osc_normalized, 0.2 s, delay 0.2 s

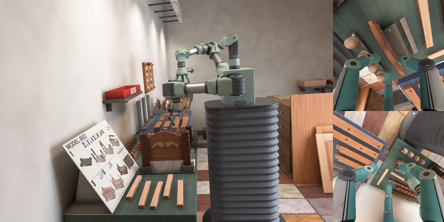R 363 -323 340, 0 0 -100, 0 100 0, 52, tips 0 -34 147, 29 17 147, -29 17 147. L 402 -136 106, -1 0 -100, 100 0 -1, 40, tips 0 28 146, 24 -14 147, -24 -14 146. Base. Camera 238 1597 506, 13 -98 -17, -99 -12 -8

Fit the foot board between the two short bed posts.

[0.000, 0.000, 0.000, 0.000, 0.000, 0.000, 0.26, 0.000, 0.000, 0.000, 0.000, 0.000, 0.000, 0.000, 0.000, 0.000, 0.007, 0.000, -0.029, 0.000, 0.000, 0.000, 0.43, 0.000, 0.000, 0.000, 0.000, 0.000, 0.000, 0.000, 0.000, 0.000, 0.000, 0.000, 0.000]
